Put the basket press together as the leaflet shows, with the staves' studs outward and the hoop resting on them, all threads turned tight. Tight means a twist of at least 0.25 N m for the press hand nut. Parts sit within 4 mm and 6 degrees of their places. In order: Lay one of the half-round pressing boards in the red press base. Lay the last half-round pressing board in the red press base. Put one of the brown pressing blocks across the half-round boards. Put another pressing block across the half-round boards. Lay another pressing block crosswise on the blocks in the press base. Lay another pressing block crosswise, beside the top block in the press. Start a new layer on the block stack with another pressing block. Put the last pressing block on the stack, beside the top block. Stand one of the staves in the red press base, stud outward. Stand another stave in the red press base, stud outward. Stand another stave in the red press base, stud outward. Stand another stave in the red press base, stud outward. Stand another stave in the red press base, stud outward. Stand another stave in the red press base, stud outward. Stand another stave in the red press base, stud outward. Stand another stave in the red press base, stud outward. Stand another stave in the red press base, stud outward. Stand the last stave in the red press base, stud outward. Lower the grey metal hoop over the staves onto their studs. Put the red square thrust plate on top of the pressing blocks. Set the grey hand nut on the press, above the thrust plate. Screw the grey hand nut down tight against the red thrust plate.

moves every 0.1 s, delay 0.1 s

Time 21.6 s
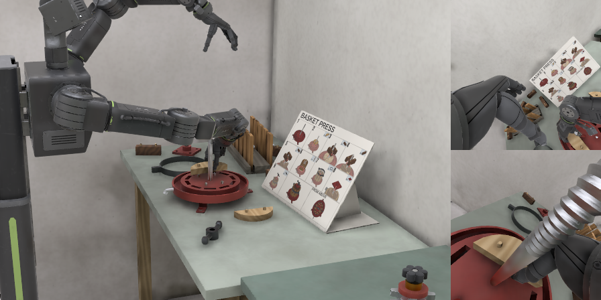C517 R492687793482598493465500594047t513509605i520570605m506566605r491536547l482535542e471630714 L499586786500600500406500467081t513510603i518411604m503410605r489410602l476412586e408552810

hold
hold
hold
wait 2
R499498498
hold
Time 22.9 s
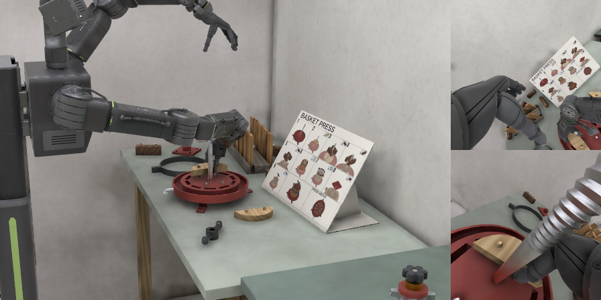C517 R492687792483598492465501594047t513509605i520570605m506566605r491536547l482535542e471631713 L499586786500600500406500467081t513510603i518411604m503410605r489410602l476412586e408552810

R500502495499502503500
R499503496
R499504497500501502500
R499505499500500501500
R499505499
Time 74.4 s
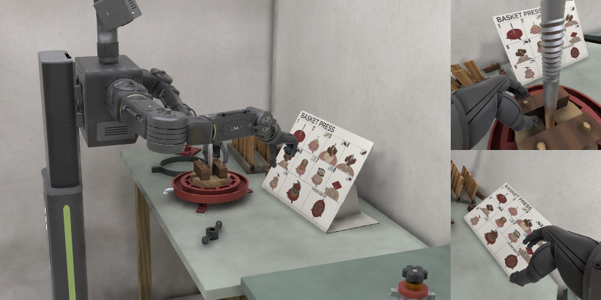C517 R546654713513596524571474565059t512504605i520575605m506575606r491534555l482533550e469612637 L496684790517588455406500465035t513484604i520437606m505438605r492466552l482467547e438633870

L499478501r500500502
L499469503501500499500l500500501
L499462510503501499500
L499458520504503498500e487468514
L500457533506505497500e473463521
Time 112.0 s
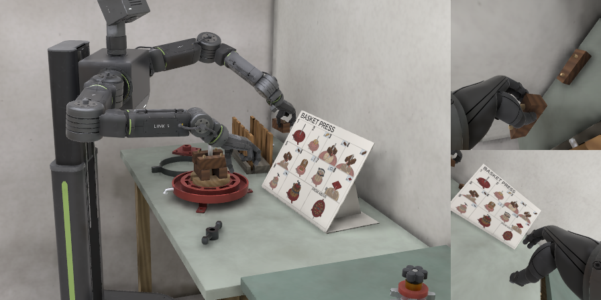C517 R517654697521596517592474530059t512504605i520575605m506575606r491534555l482533550e415612659 L558671870490593536404501471022t512478604i520442605m505443605r492465548l482466543e483601890

L475467475500525500500
L475469475500525500500
L475470476500525500500
L475472475500525501500
L474473476500524501500
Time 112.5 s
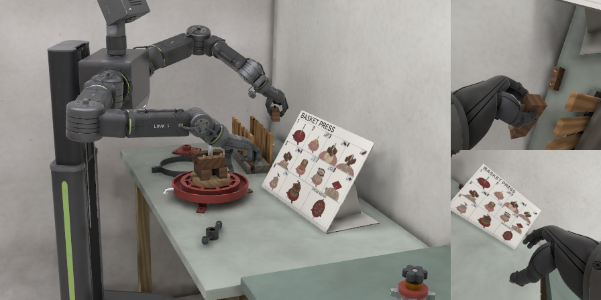C517 R517654697521596517592474530059t512504605i520575605m506575606r491534555l482533550e415612659 L549657859503593538400501506022t512477604i520442605m505443605r492465547l482465543e474596898

L474474476500524501500e482492512
L473475477500525501500
L473476477500525500500
L472477478500525500500
L472479478500525500500
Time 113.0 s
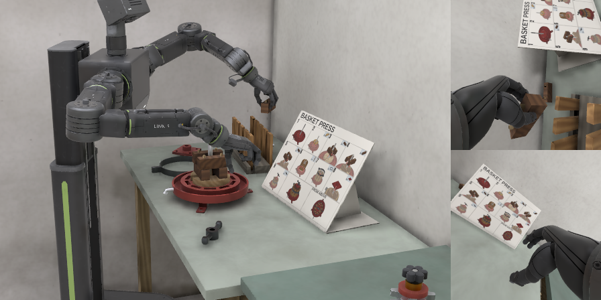C517 R517654697521596517592474530059t512504605i520575605m506575606r491534555l482533550e416612659 L539647849515592535408500540022t512478604i520442605m505443605r492465547l482465543e466594904

L472480478500525501500
L472480478500525501500
L472480478500525501500
L471481479500525500500
L471482479500525500500
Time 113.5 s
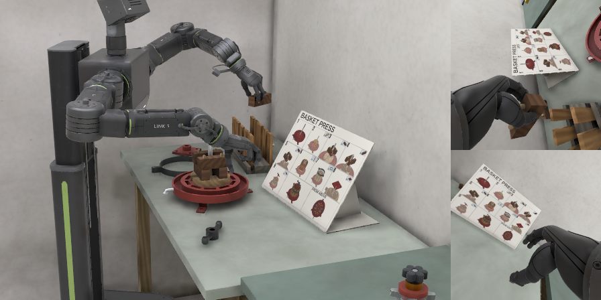C517 R517654697521596517592474530059t512504605i520575605m506575606r491534555l482533550e416612659 L528639840526592528428499569022t512478604i520442605m505443605r492465547l482465543e460594907

L475485483499520500500e492497503
L484490489499513500500
Lt501476492r500499499
hold
hold
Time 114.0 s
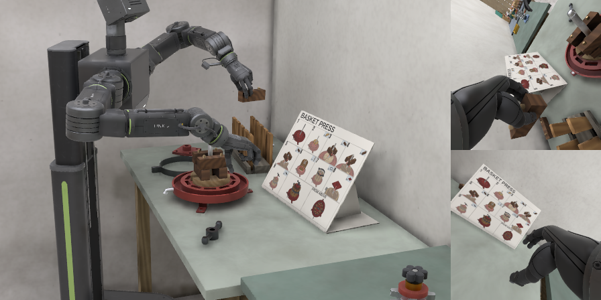C517 R517654697522596517592474530059t512504605i520575605m506575606r491534555l482533550e416612659 L520634833532592520447500585023t512478604i520442605m505443605r492465547l482465543e457594909

hold
L490494494500508500500
L480490487500516500500
L472486481500522500500
L470486480500524500500
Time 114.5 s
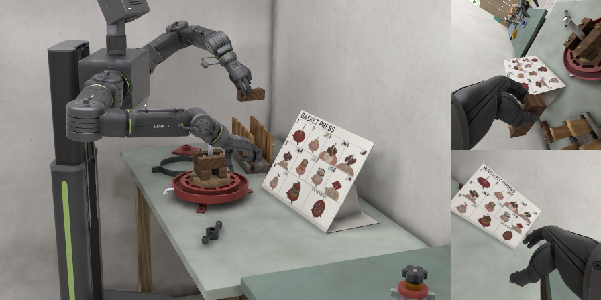C517 R517654697521596517592474530059t512504605i520575605m506575606r491534555l482533550e416612659 L518632831533593518454500589023t511478605i520443605m505443605r492464547l482465542e456594909

L469486479500524501500
L468487479500525501500
L468487479500525501500
L467488479500525500500
L467489479500525500500
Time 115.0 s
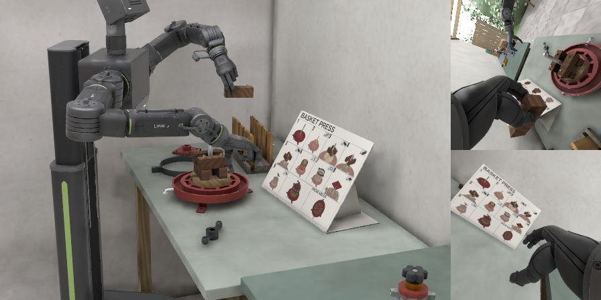C517 R517654697521596517592474530059t512504605i520575605m506575606r491534555l482533550e416612659 L506627822537593506486499599023t511478605i520443605m505443605r492464547l482465542e456593909

L466491479500525500500e505491495
L466492479500525501500
L465494478500525501500
L464496477500525501500t504476491m500513495
L464498476500525501500
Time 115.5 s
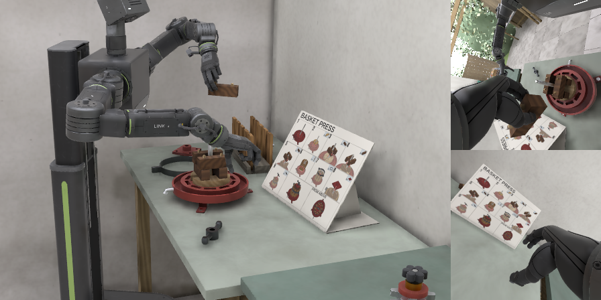C517 R517654697522596517592474530059t512504605i520575605m506575606r491534555l482533550e416612659 L492623813537593493521499598023t511478605i520443605m505443605r492464547l482465542e458589907

L464502476499525500500
L465506475499525500500
L466512474499525501500e524491480
L469518473500525501500
L475527473500524501500
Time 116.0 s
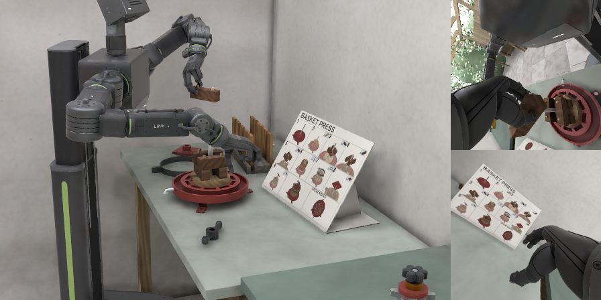C517 R517654697522596517592474530059t512504605i520575605m506575606r491534555l482533550e416612659 L478624802532593481554499584022t512478604i520443605m505443605r492464547l482465542e466586901

L482535474500525500500
L492542477499524500500
L501547480499525500500e538523468
L510551483499524501500e535528468
L516552485500524500500e533535467
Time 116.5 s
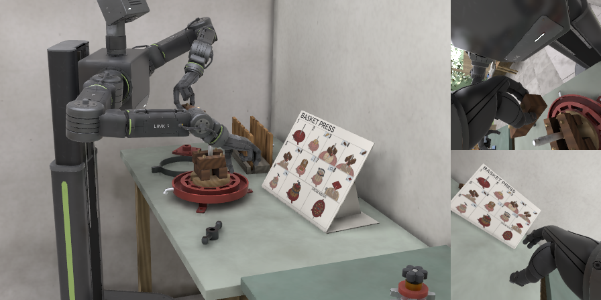C517 R517654697521596517592474530059t512504605i520575605m506575606r491534555l482533550e416612659 L472639791523593471579499561022t512478604i520443605m505443605r492464547l482465542e481589889

L520551487500522500500e528535472
L521545489500519499500
L515532493500513499500
L508518497
L502509500
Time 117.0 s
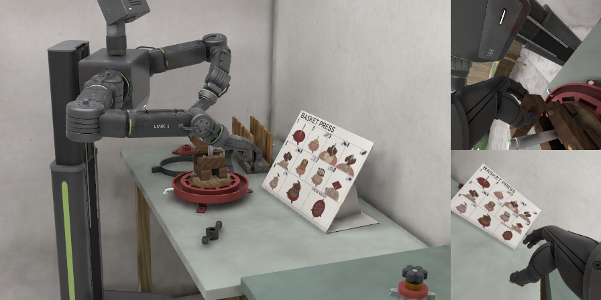C517 R517654696521596517592474530059t512504605i520575605m506575606r491534555l482533550e415612659 L479659785513593466594500534022t512478604i520443605m505443605r492464547l482465542e492602877

L499506502
hold
L499502501
hold
hold
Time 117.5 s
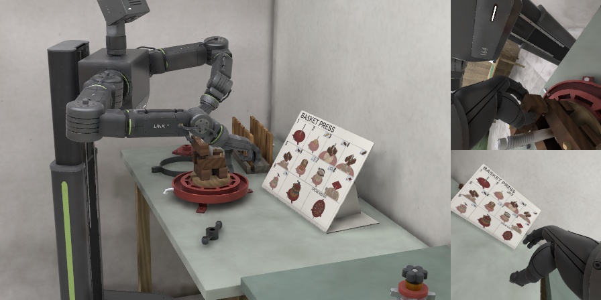C517 R517654697522596517592474530059t512504605i520575605m506575606r491534555l482533550e415612659 L480662785513593466595499533022t512478604i520443605m505443605r492464547l482465542e493603877

hold
L499499502499500500500
L501500502498500500500
L503501503496501500500
L504502503495501500500
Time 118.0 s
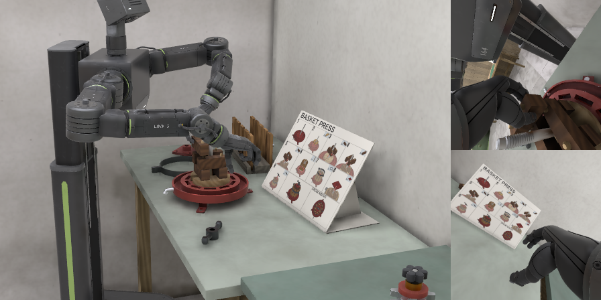C517 R517654697522596517592474530059t512504605i520575605m506575606r491534555l482533550e415612659 L480662785513593465595499532022t512478604i520443605m505443605r492464547l482465542e493604877

L504503503495501500500
L502504502
L500505501498501500500
L499506501
L499506501
